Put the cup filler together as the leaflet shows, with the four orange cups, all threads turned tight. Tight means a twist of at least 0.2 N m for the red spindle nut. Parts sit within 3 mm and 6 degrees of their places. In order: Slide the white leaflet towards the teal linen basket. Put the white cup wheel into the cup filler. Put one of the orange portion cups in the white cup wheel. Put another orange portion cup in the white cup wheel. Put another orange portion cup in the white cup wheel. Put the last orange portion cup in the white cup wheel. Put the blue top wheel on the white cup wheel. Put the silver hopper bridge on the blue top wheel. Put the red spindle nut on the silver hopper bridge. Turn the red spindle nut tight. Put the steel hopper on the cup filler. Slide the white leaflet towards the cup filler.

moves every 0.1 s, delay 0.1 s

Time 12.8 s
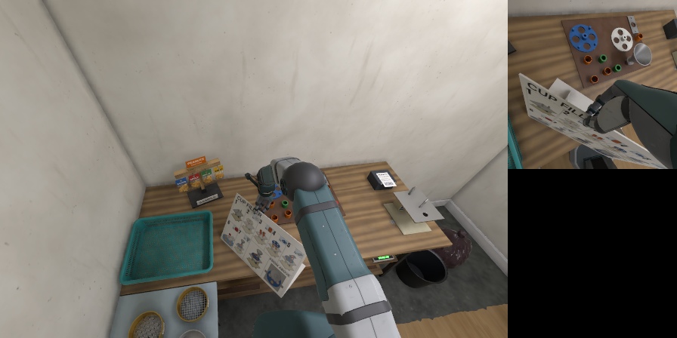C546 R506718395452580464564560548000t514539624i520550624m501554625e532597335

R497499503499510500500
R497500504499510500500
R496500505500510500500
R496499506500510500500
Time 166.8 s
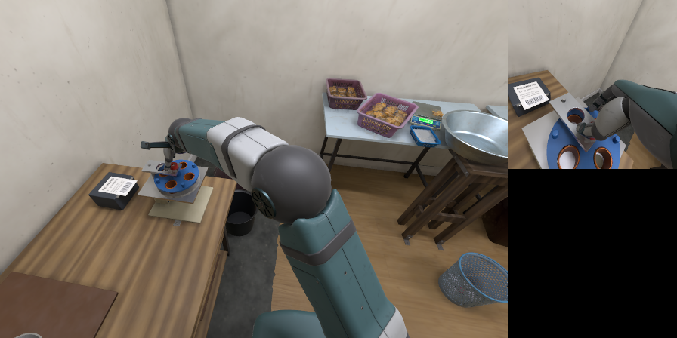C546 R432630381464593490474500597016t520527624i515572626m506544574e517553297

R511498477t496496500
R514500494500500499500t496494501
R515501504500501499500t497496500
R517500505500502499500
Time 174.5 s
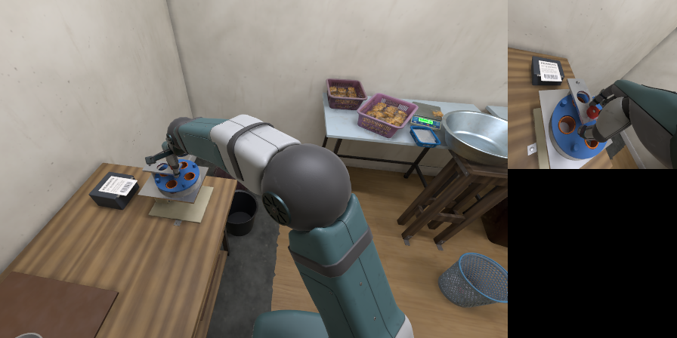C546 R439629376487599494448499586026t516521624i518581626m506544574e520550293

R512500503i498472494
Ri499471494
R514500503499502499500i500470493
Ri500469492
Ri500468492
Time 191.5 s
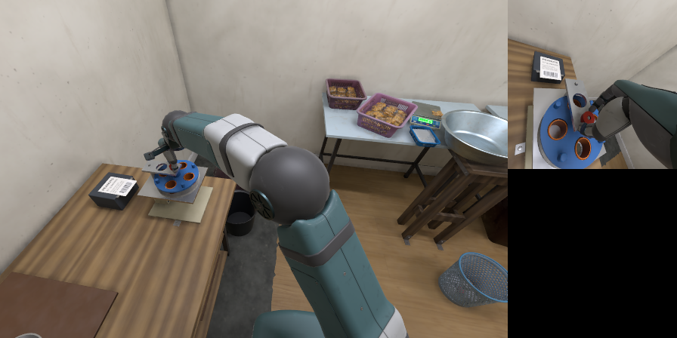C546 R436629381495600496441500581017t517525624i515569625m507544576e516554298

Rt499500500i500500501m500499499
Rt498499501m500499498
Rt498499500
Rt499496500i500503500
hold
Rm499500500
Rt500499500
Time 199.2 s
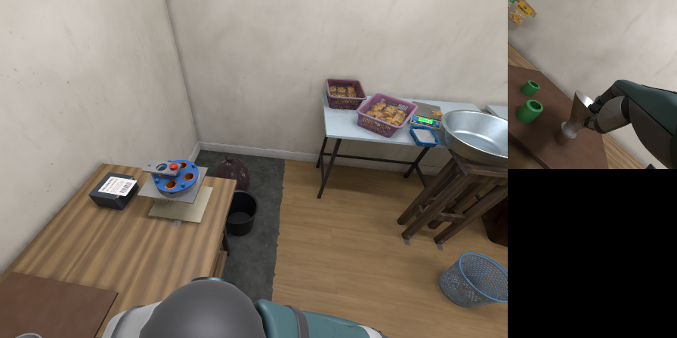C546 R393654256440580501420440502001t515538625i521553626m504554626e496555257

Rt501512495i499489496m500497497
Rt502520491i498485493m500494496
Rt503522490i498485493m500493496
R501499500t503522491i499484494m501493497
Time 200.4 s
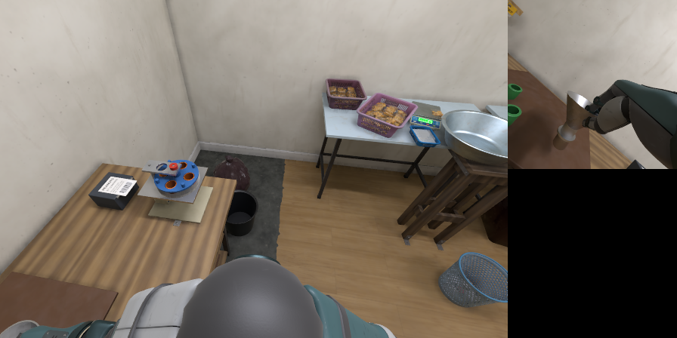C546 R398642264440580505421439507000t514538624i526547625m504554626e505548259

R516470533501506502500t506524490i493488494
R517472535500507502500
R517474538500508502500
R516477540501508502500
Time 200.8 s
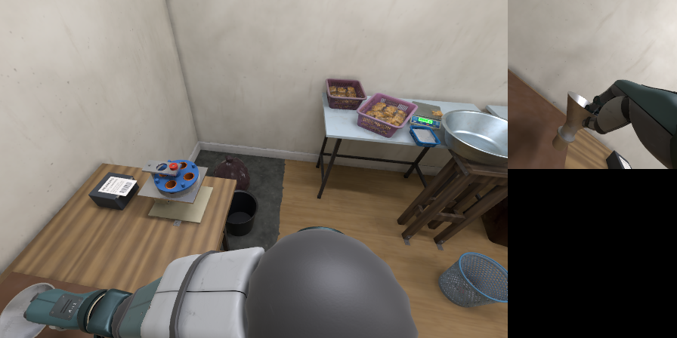C546 R405628280438578512424437515000t514537625i526547625m503554626e519540262

R515480542501509503500
R515482544501509503500t507524490i493486493
R515482544501509503500
R515480542501509503500
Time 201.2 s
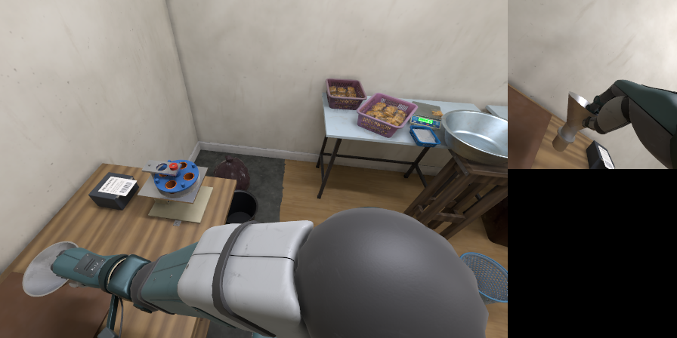C546 R410621296437576519428435523000t514538624i523549625m503553626e524538264

R515477540501508503500t508524490i497486494m502491495
R515475539502508502500
R515475540502508502500
R515478542501509503500t505524490i493484492m500492495
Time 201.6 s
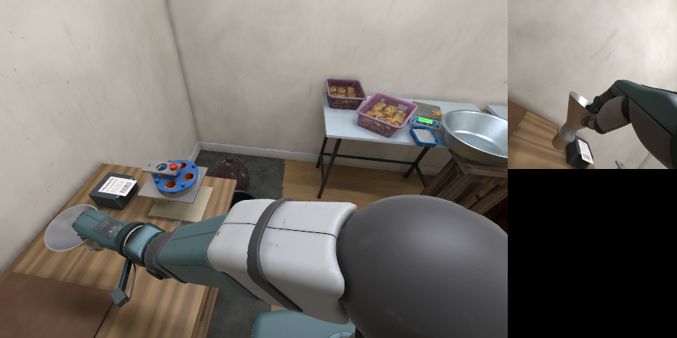C546 R416611312438573528433432530000t516537625i526548625m505553626e530536265

R515483544501509503500
R515487545502509502500
R515490546502509502500t506524490i497486494
R514492547502509502500
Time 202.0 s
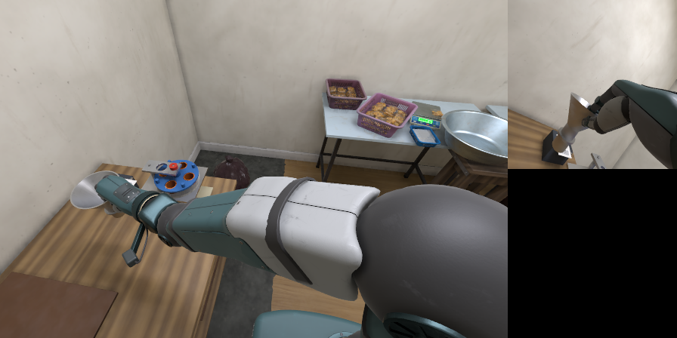C546 R421605331439570537440429537000t516538624i521549625m505552625e534536267

R514495547501509502500
R514496547501509502500i495485493m500493496
R514497546501508501500
R514498545501508500500
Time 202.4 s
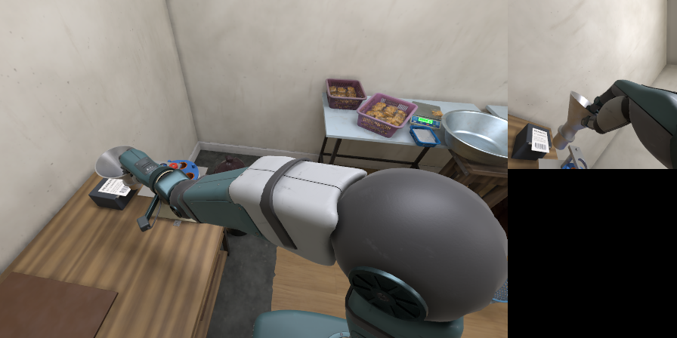C546 R427602353443568546447427544000t517538625i523549625m505552625e531538273

R513499541501507500500
R511499536501506501500
R509500530501505501500
R508501525501504500500
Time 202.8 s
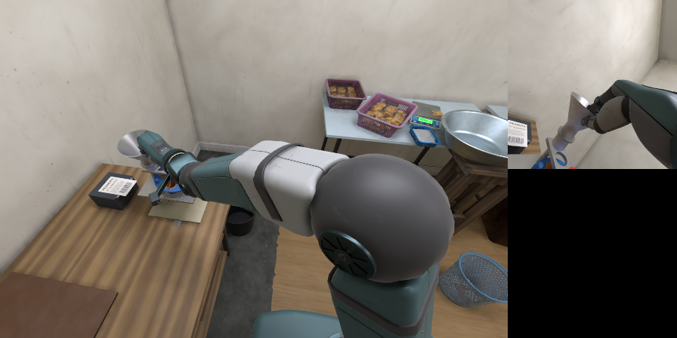C546 R431602367447568550451427547000t517538624i523549625m505552625e529539278

R507502519500503500500
R505502514500502500500
R503502507
hold
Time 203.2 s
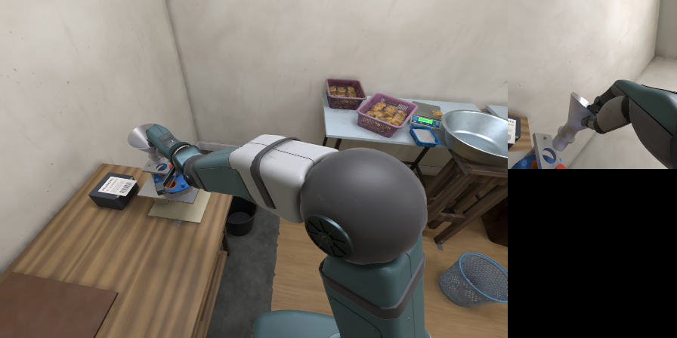C546 R433603374449568552453427549000t517538624i523549625m505552625e528541282

hold
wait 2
R500499500499500500500
R500499501497500500500
R500499501496501500500
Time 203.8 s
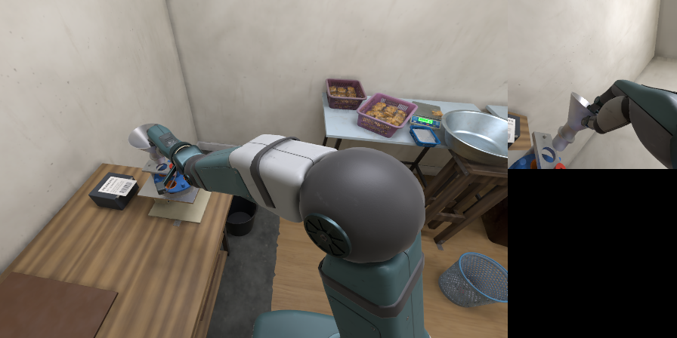C546 R433603375449568552453427550000t517538624i523549625m505552625e528541282

R501499500496501500500
R501500500496501500500
R501502501496501500500
R500506501
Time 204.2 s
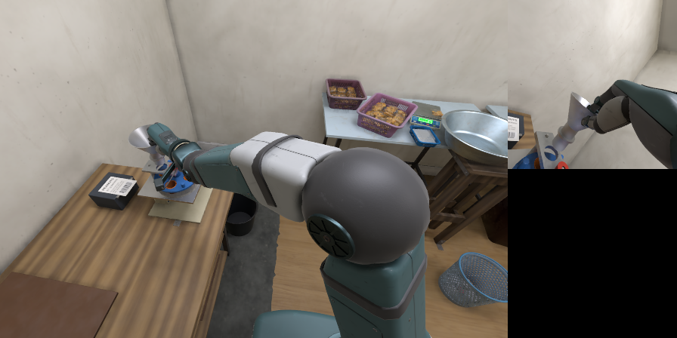C546 R433604375450572548453431555000t517538624i523549625m505552625e528541282

R500508500499500500500
R500506499
hold
hold
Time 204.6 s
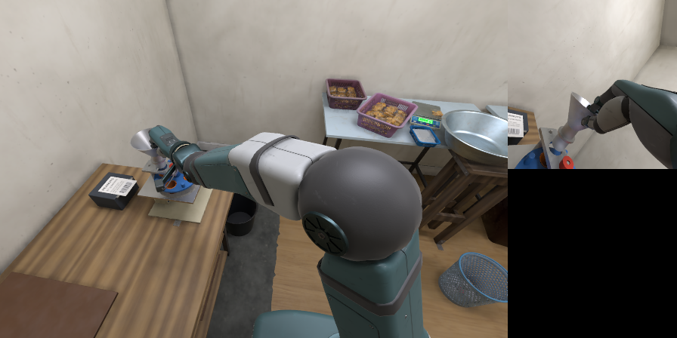C546 R433606375450573547453432556000t517538624i523549625m505552625e527541282

hold
R501503500
R501507500t504525489i496485493m500493497
R500509500
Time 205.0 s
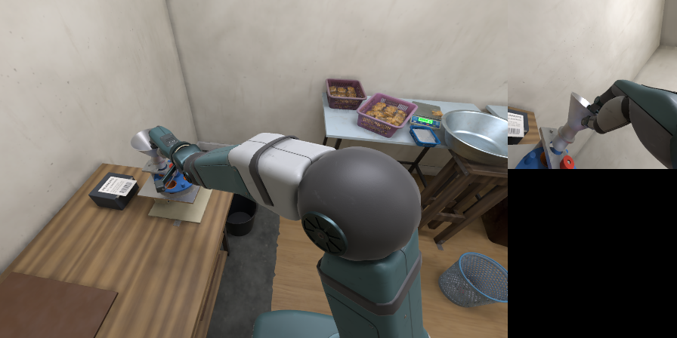C546 R433607375450573547453432556000t517538624i523549625m505552625e527541283

R500510500
R501510499
R501510500
R500509500
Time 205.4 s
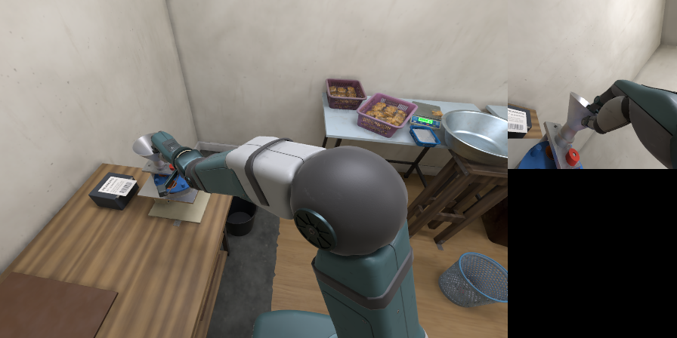C546 R433611375450573547453432556000t517538624i524549625m505553625e526542284

R500508500
R500505500
hold
hold
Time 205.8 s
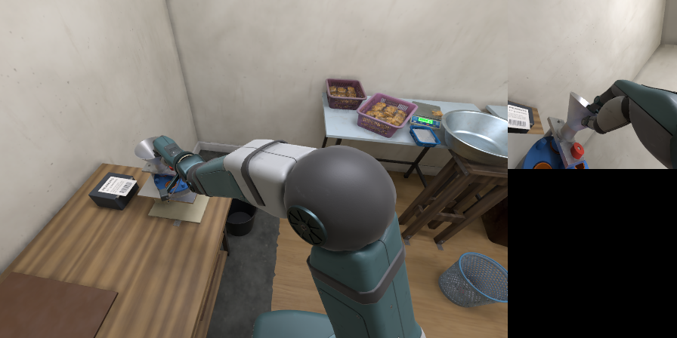C546 R433615375450573547453432556000t517538624i524549625m505553625e525543285

hold
Rt502513496i497492497m500496498
Rt500499500i500499500m500499500
Rt500498500i500502500m500502500
Rt500497500i501505501m500505500
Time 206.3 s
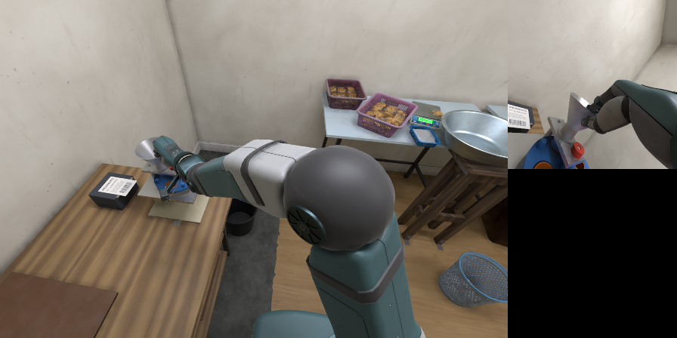C546 R433615375450573547453432556000t516537625i524550626m505553626e524544285

Rt500492499i501514500m500511500
Rt499488499i499522499m500512500
Rt499492500i499516499
Rt499498500i498507499m499504500
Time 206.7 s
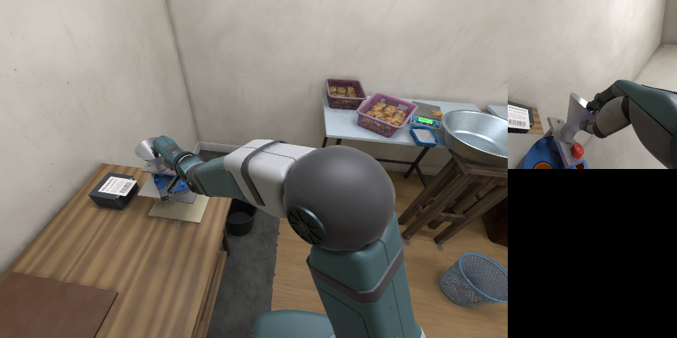C546 R433615375450573547453432556018t516529624i524560626m505563626e524543285

Rt500502500i498499500
hold
R502498498
R505494496
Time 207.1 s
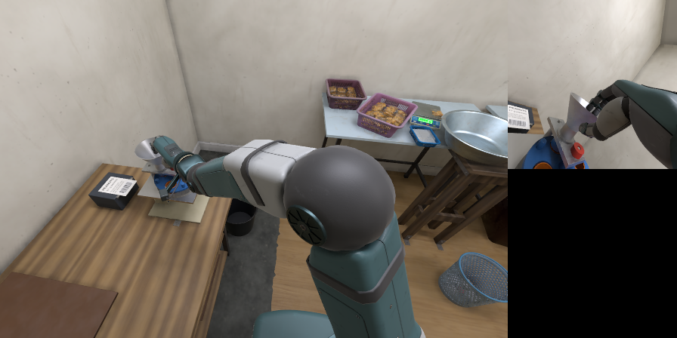C546 R433615375450573547453432556025t515527624i522567625m504567626e524543285

R507490493
R509487492
R511483489
R516479485
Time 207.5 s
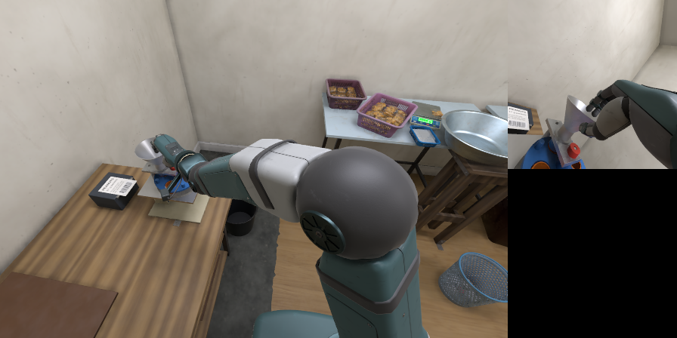C546 R436611372450573547453432556025t515527624i521566625m504567626e528541282

R521475479
R526473474500500500500
R527474473
R525477475
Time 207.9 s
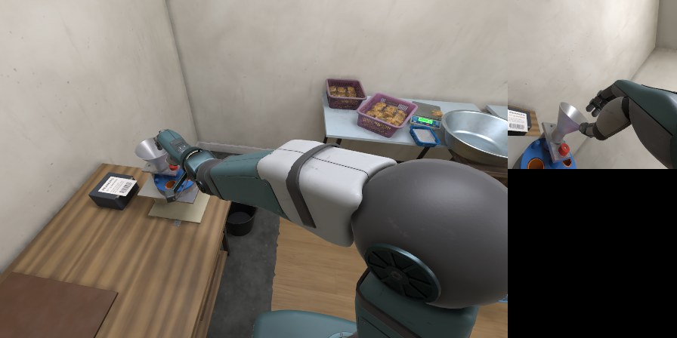C546 R444601364450573547454431556024t515527624i521566625m504567626e538536271

R520482480
R515486485499500500500
R509491490
R504496496
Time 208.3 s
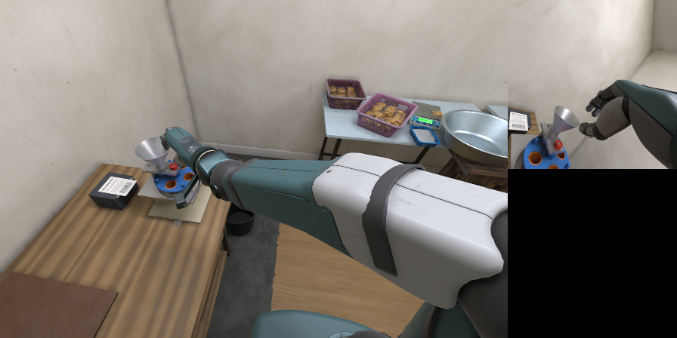C546 R454592355450573547454432557024t515527624i521566625m504567626e550533259

R501500499
hold
hold
B500500502
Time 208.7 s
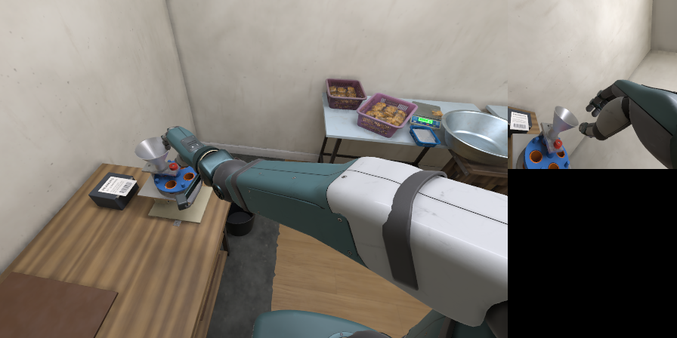C546 R454592354450573547454432557024t515527624i521566625m504567626e550533259

B500500507
B500500515
B500500524
R499500500 B500500532
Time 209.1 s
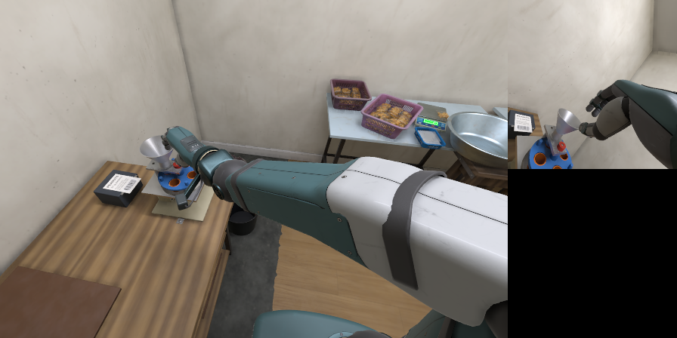C546 R454592354450573547454432557024t515527624i521566625m504567626e550533259

B500500539
B500500546
R500500499 B500500553
B500500559
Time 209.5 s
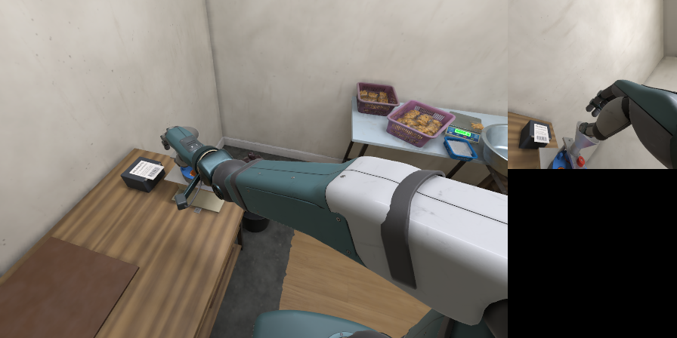C546 R454592354450573547454432557024t515527624i521566625m504567626e550533259

B500500564
B500500569
B500500574
B500500578
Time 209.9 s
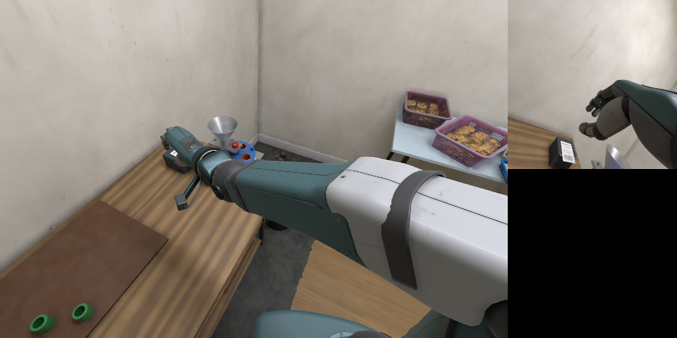C546 R454592354450573547454432557024t515527624i521566625m504567626e550533259

B500500581
B500500583
R499500499 B500500585
B500500586
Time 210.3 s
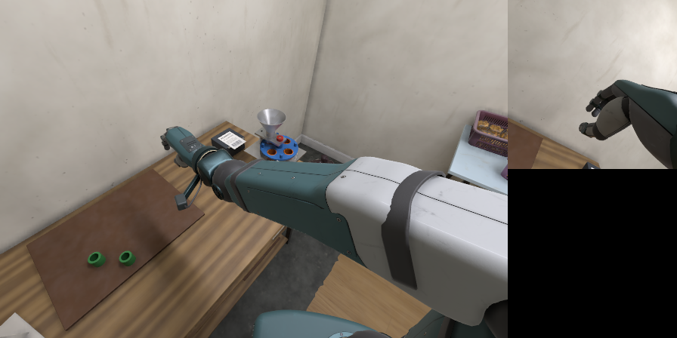C546 R454592354450573547454432557024t515527624i521566625m504567626e551533259

B500500586
B500500585
B500500584
B500500581
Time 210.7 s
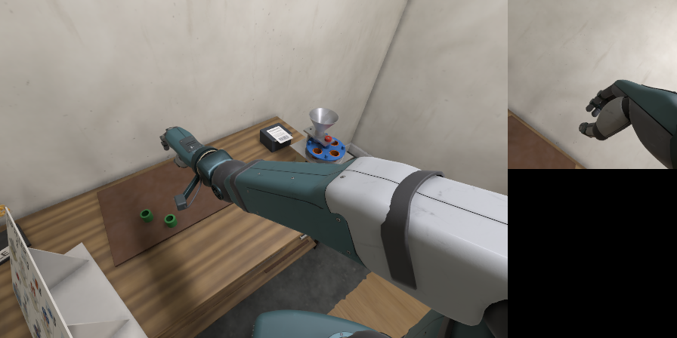C546 R454592354450573547454432557024t515527624i521566625m504567626e550533259

B500500578
R501499500 B500500574
B500500569
B500500564
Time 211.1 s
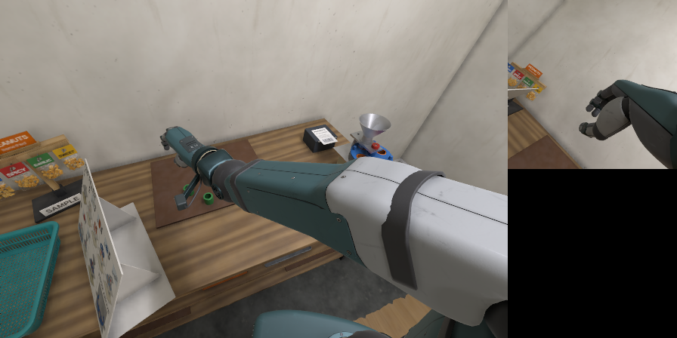C546 R454592354450573547454432557024t515527624i521566625m504567626e550533259

R500500500 B500500558
B500500552
B500500545
B500500539
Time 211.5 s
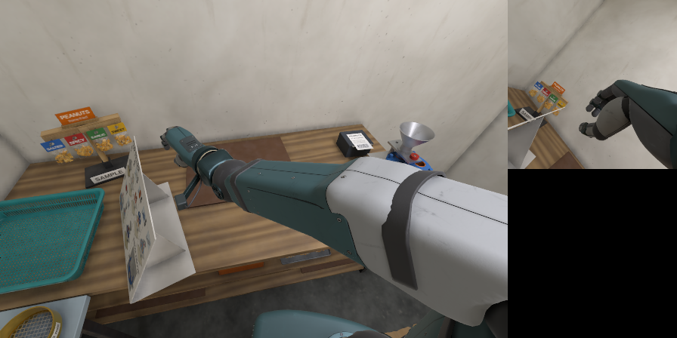C546 R454592354450573547454432557024t515527624i521566625m504567626e550533259

R501500500 B500500531
B500500523
B500500515
R501500501
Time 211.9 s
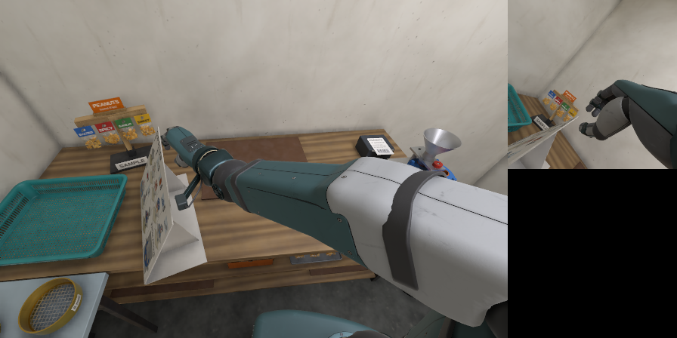C546 R454592354450573547454432557024t515527624i521566625m504567626e550533259

hold
hold
hold
hold
R500500501497501501500t500494500i500506500m500506500
